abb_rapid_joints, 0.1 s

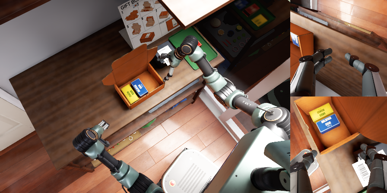R joints 35 18 89 39 -105 50, 619 -265 983, 29 35 -89, 76 -66 -1, 111, tips 0 -65 146, 12 63 147, -12 63 146. L joints 44 5 76 27 -109 -81, 643 195 975, 16 -35 -92, 1 93 -36, 32, tips 0 25 145, 12 -24 147, -12 -24 146. Torso joints 719. Base. Camera 334 235 2089, 22 -27 -94, -76 -64 1
T_ROB_R: MoveAbsJ [35.4,17.8,89.3,39.0,-105.3,50.0], vmax, fine, tool0;
T_ROB_R: g_MoveTo 110.6;
T_ROB_R: Set_thumb [0.0,-64.6,145.7];
T_ROB_R: Set_index [11.5,62.9,146.9];
T_ROB_R: Set_middle [-11.5,63.3,146.1];
T_ROB_L: MoveAbsJ [44.1,5.4,76.2,26.7,-109.3,-80.8], vmax, fine, tool0;
T_ROB_L: g_MoveTo 31.6;
T_ROB_L: Set_thumb [0.0,24.6,145.1];
T_ROB_L: Set_index [11.5,-24.0,146.6];
T_ROB_L: Set_middle [-11.5,-24.1,146.5];
Set_torso [718.6];
Set_base [0.0,0.0,0.0];

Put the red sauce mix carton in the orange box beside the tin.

T_ROB_R: MoveAbsJ [30.7,26.7,94.0,44.8,-102.5,59.5], vmax, fine, tool0;
T_ROB_R: g_MoveTo 110.1;
T_ROB_R: Set_thumb [0.0,-64.3,145.7];
T_ROB_R: Set_index [11.5,62.3,146.8];
T_ROB_R: Set_middle [-11.5,63.6,146.0];
T_ROB_L: MoveAbsJ [44.1,5.4,76.2,26.6,-109.3,-80.8], vmax, fine, tool0;
T_ROB_L: g_MoveTo 31.8;
T_ROB_L: Set_thumb [0.0,23.8,145.1];
T_ROB_L: Set_index [11.5,-24.6,146.4];
T_ROB_L: Set_middle [-11.5,-24.4,146.9];
Set_base [0.1,0.2,0.0];
